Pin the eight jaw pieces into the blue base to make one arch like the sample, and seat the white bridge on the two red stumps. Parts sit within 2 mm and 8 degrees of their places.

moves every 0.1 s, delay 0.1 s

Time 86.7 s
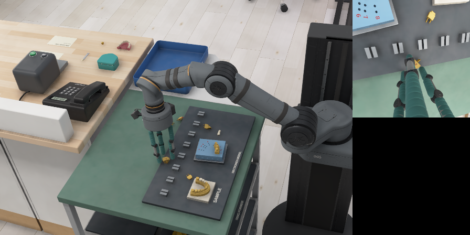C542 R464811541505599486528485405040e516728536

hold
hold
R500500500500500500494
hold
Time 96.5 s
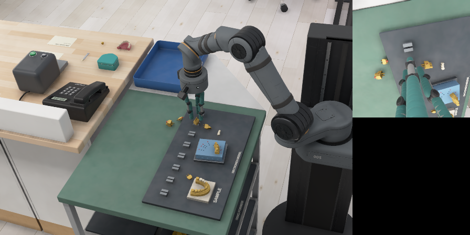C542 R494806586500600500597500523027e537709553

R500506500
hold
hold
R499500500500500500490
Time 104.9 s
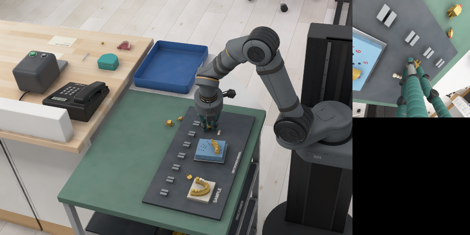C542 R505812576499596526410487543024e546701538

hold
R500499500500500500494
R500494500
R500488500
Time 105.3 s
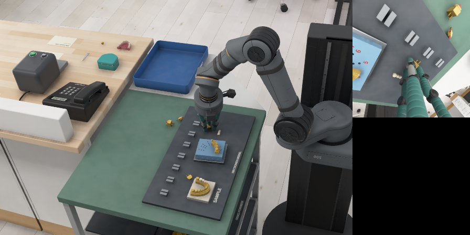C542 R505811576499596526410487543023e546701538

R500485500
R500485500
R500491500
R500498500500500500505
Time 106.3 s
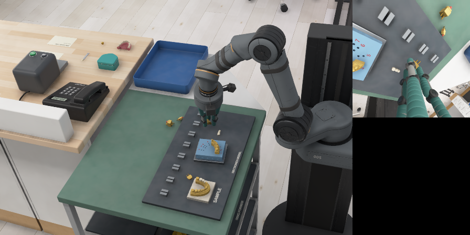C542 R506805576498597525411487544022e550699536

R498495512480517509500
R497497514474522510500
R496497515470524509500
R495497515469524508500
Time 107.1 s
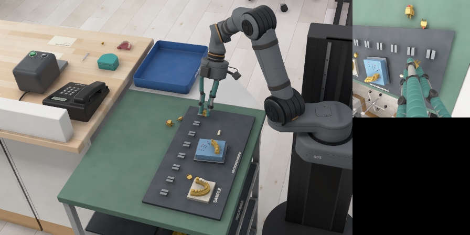C542 R503802587475587458456529585022e548703574

R496499514466518495500
R495500514465517493500
R495500514465515490500
R495500513465513488500
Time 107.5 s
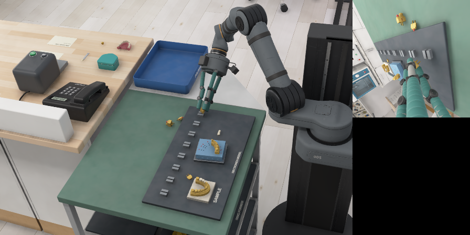C542 R501802594467559426482573566022e546718604

R495501512465510487500e495561544
R496503512466508487500e496567534
R496507507476505491500e497553522
R498509503488502495500
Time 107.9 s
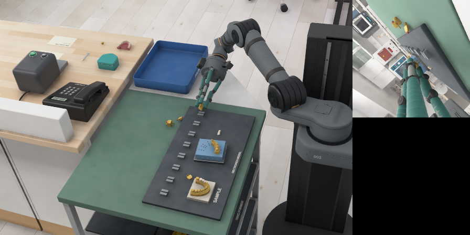C542 R499802599464524410505597523022e545743624

R500506500496501498500
hold
R500501500
hold
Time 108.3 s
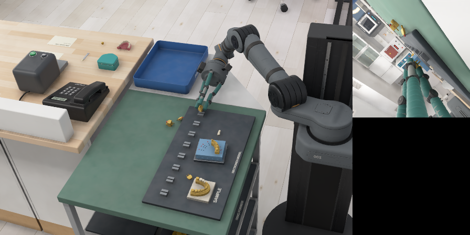C542 R499804599463518409507598517022e544751627

hold
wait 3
R500502501499499500500
R500504501499498500500
R500504501
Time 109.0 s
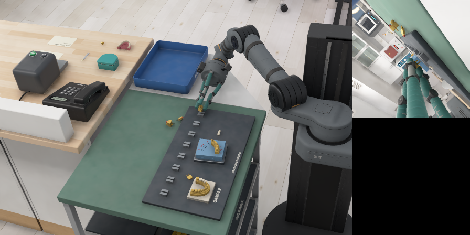C542 R499805600464518409507598517022e544752627

R500503500
R500503500
R500504500
R500505500
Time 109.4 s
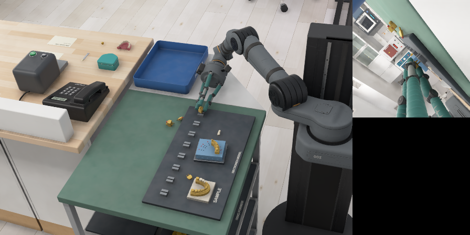C542 R499806600465518408507598516022e544754628

R500504500
R500504500
R500503500
hold
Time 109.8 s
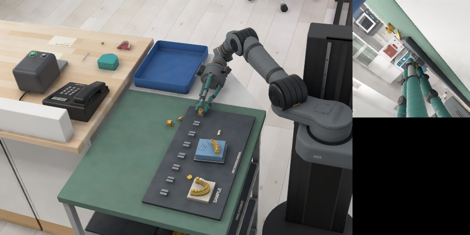C542 R499808600465518408507598516022e544756628

hold
R500500500500500500510
R500500500500500500508
hold
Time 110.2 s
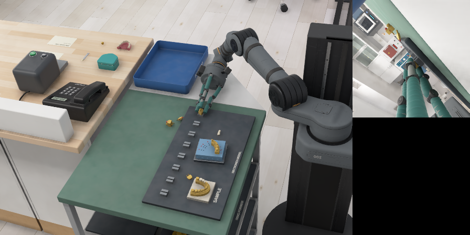C542 R499809600465518408507598516025e544756628

hold
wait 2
R500499500
R500494500
R500487500501500499500
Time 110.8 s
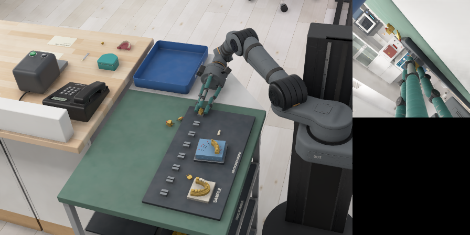C542 R499808600465518408507598516030e544756628

R500483501506501494500
R500484501512502488500
R500489501518503483500
R500495501522505479500
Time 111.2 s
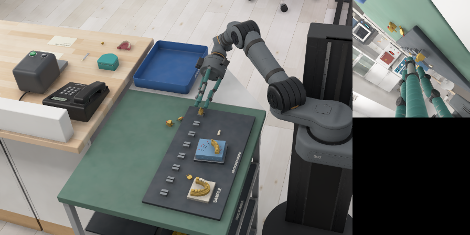C542 R499802600465534412520594528030e544745623

R500498501524507478500
R500499501524508479500
R500500501524509480500
R499500501525510480500
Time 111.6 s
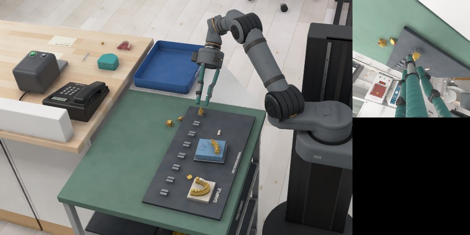C542 R499801601474571435552567553030e543726604

R499501500526511482500
R499501500526512483500
R500501500527513485500
R500502501526513487500
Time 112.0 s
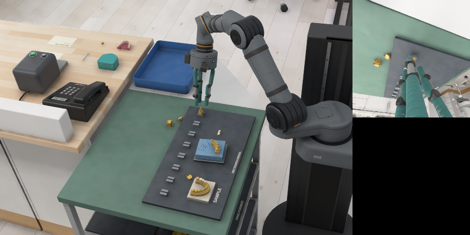C542 R499801601489595471576527559030e540715580

R500502500521511490500
R499503500515507493500
R499503501508503497500
R500501500502501499500
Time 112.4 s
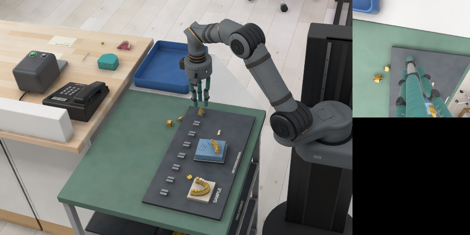C542 R498802601499600499585501552030e538711562

hold
hold
R500505500500504500500
R501509500500507500500
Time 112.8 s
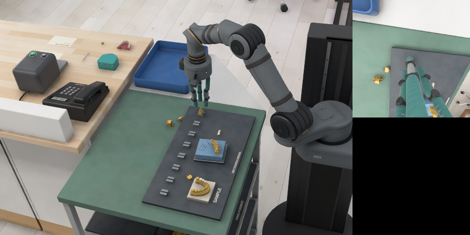C542 R498802601500600500586500551030e538711561

R501514500500505500500
R500516500500503500500
R500512500
R500506500
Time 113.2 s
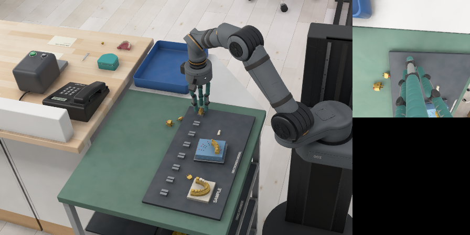C542 R499808601500600500590500544030e537713562

R500502500
hold
hold
R500500500500500500495
hold
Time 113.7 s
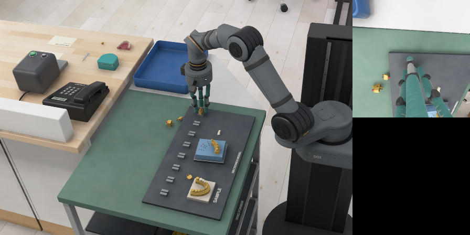C542 R499809601500600500590500544030e537714562

hold
hold
R500500500500500500493
hold
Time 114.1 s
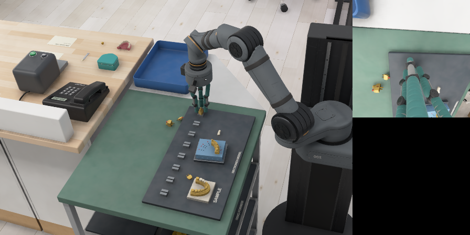C542 R499809601500600500590500544024e537714562

hold
hold
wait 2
R500492500500500500493
R500482499500498500500
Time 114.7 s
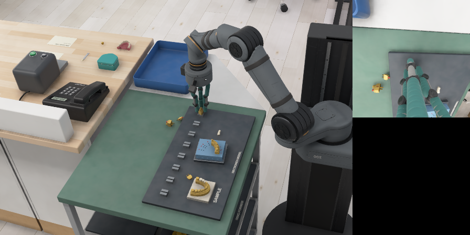C542 R499809601500600500590500544020e537714562

R500472493500492500500
R500469486500483499500
R501479475500471498500
R501492465500460498500
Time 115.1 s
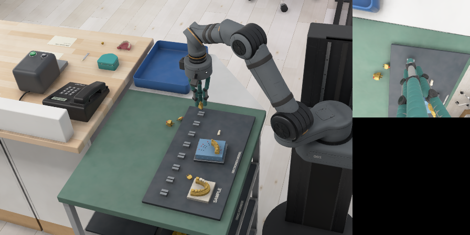C542 R499798598500600500583500556019e539709558

R500499461499456498500
R500501461499456498500
R501502462499455498500
R501501462499455498500
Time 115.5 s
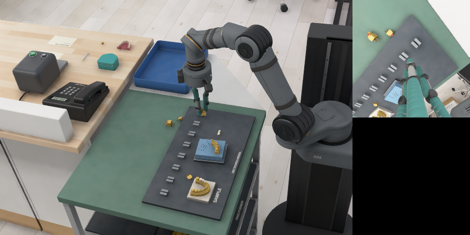C542 R499797582502600501533499595019e542705548

R500500462498456498500
R500501462498456498500
R501501462498455498500
R501501462498455498500
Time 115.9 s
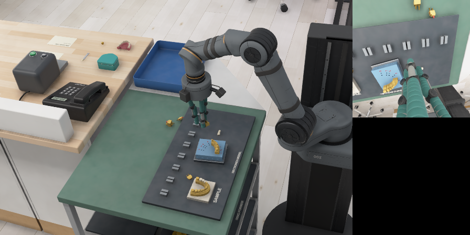C542 R498797565504600501465500594019e544702538

R500502462497456498500
R500504465497459498500
R500507478498474499500
R500509491499490499500
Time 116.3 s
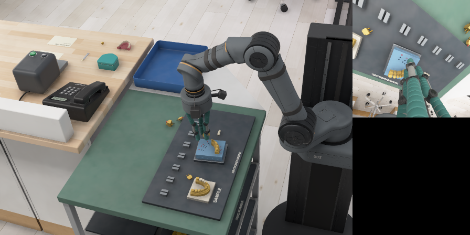C542 R498798549506600501414505552019e546701531

hold
hold
R500500500500500501500
hold
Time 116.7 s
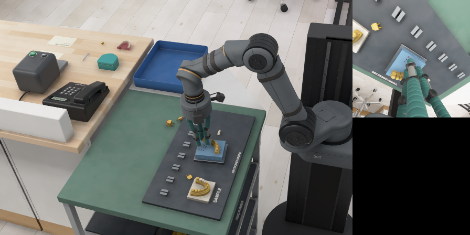C542 R498801546507600501410506544019e544702530

hold
hold
hold
R501500501
R502500501
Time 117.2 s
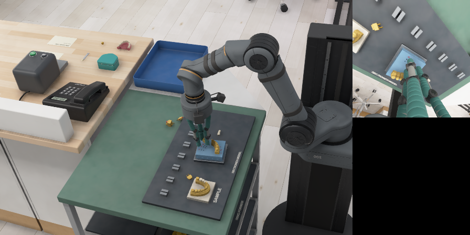C542 R498801546506600501410505543019e545702530

R503501502499501499500
R504501502
R503501501
R502501500
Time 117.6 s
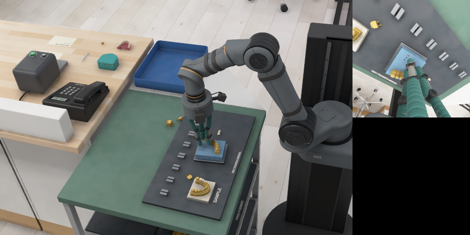C542 R500801547507600500410506544019e545701531

R501502500
R500503500
R499503500
R500503500
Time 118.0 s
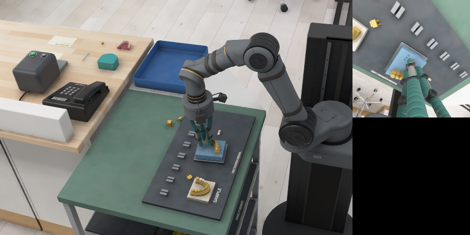C542 R500802547507600500410506544019e545702531

R500503500499500502500
R501504500499500504500
R501504501499500504500
R500504500499500503500
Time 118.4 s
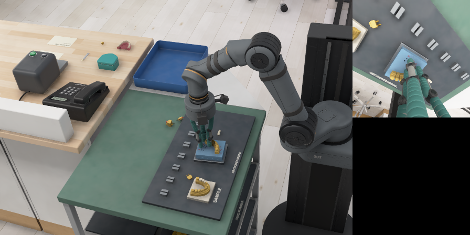C542 R500804547503600499410503544019e546701531

R500503500
hold
hold
R500501500500500500510
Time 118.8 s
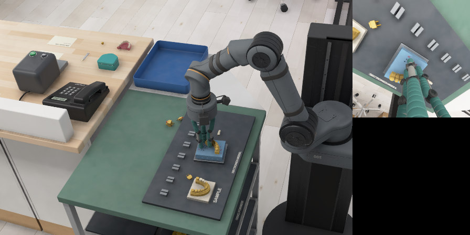C542 R500804547501600498410502544019e547701531

R500500500500500500506
hold
hold
R500497500
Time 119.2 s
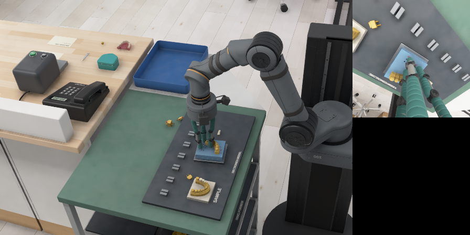C542 R500804547501600498410502544026e547701531

R500491500
R500482500
R500472500
R500468501
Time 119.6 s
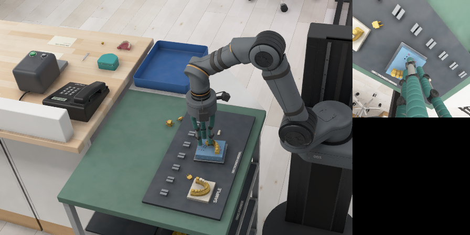C542 R500799547501600498410502544026e549700530

R500472500
R500482500
R500493500
hold
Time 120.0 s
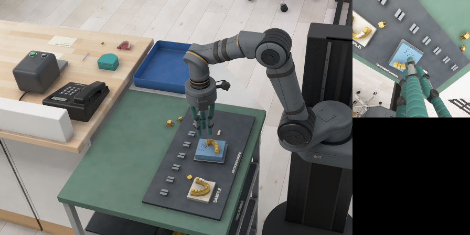C542 R501788547501600499410501544026e553698529

hold
R500498500
R500492500e500494497
R500484500e500485497
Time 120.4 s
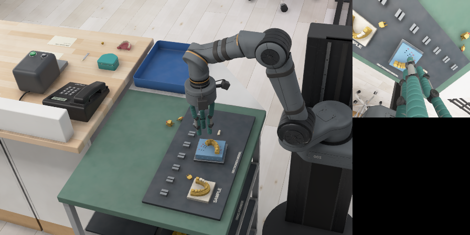C542 R501787547501600498410502544026e553698529

R500478500e501479499
R500474500e502478500
R500477500e501479500
R500479500e500479500
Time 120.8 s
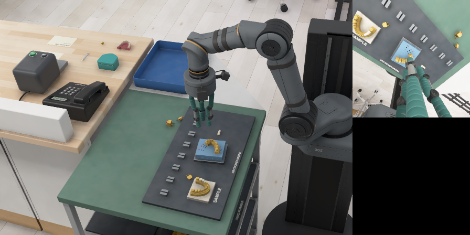C542 R500777547501600498410502544026e553690529

R500479500e500479500
R500479500e500479500
R500481500e500479500
R500484500e499480500
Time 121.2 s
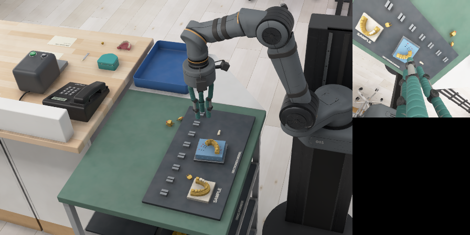C542 R501768547501600498410502544026e553681529

R500491500e499486500
hold
hold
hold
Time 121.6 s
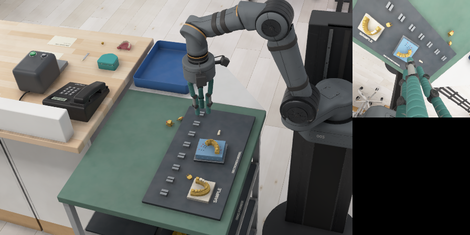C542 R501765547501600498410502544026e553675529

hold
R499501501
R496505508499499499500
R491511517499498497505
R485521528498498494500
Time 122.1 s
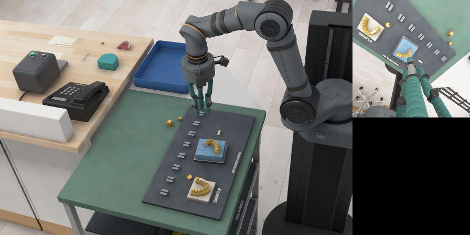C542 R500766548502600498410503543026e551675530

R480530536498497492500
R478533540498496492500
R479533540497497493500
R480533540497497494500
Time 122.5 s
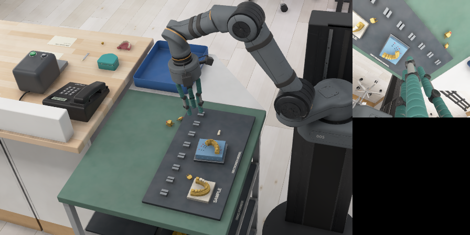C542 R492777563514599495409515539031e533684544

R479534540498496494500
R478534541498496493500
R479533540497497493500
R482529535497498495500
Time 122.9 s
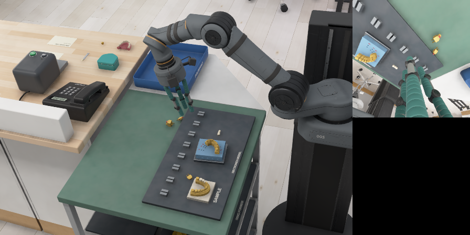C542 R483792581526596492410527533031e515702563

R484525529498498496500
R486521524499498497500
R492519516499498498500
R497516508
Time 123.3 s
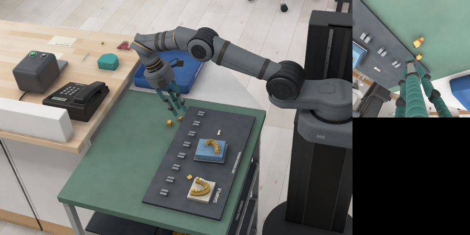C542 R477803594535593489412537529031e504725579

R499508502
hold
hold
hold
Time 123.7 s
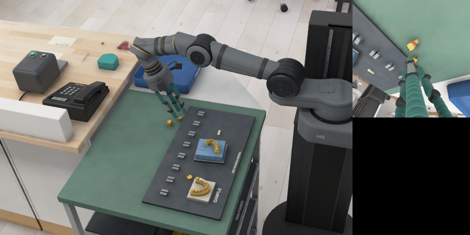C542 R477808596536593489412537528031e504730581

hold
R500500500
R501502500
R502505500
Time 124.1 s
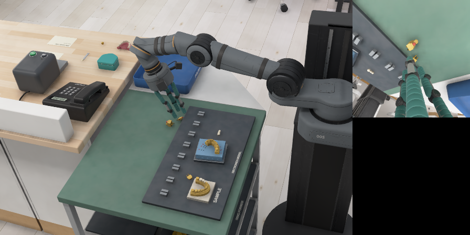C542 R476808596535593489411537528031e504730581

R503510499499499499500e501501502
R504515498
R505514499500500500500
R503508499
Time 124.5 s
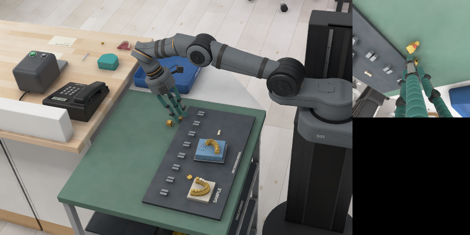C542 R478813596536592488412538527031e504730582

R501503499500500500494
R500501500500500500500
R500501501
hold
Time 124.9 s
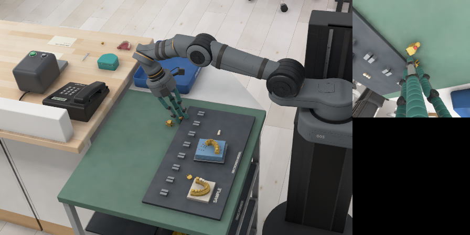C542 R479814596536593488412538527025e504730581

hold
R500500500500500500494
hold
hold
